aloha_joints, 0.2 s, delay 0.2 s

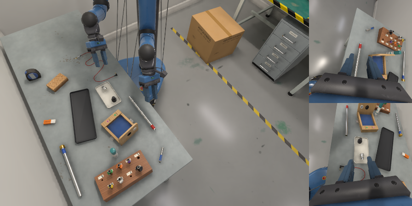R joints -48 13 106 10 -81 134, 422 218 155, 29 57 -77, 94 -1 34, 40. L joints 47 -2 125 -6 -86 -139, 368 558 152, 34 51 -79, 94 -11 33, 40. Torso joints 685. Base. Camera 705 901 977, -35 -33 -88, -72 69 3
[0.822, -0.027, 2.175, -0.100, -1.498, -2.434, 0.42, -0.833, 0.233, 1.846, 0.175, -1.410, 2.336, 0.43, 0.685, 0.000, 0.000, 0.000]

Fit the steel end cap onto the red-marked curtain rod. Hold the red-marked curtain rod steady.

[0.692, 0.148, 1.827, -0.344, -1.499, -2.424, 0.42, -0.742, 0.441, 1.402, 0.410, -1.367, 2.289, 0.43, 0.685, 0.000, 0.000, 0.000]
